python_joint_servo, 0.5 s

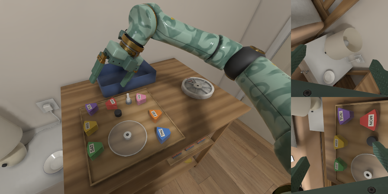R joints 102 38 -70 96 -103 88 19, 572 -72 977, 9 59 -80, 25 -79 -56, 110. L joints 65 127 -10 127 -103 85 57, 400 460 1165, 70 29 -66, 65 -63 42, 110. Torso joints 185. Base. Head -25 43. Camera 213 -35 1222, 66 -31 -68, -42 -91 0
right.servo_j([1.785, 0.660, -1.216, 1.681, -1.790, 1.539, 0.339])
right.gripper.move(0.110)
left.servo_j([1.134, 2.210, -0.181, 2.224, -1.799, 1.490, 0.990])
left.gripper.move(0.110)
torso.move(0.185)
base.move(0.000, 0.000, 0.000)
head.move(-0.437, 0.749)

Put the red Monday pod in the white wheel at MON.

right.servo_j([2.117, 0.521, -1.597, 1.700, -1.902, 1.531, 0.601])
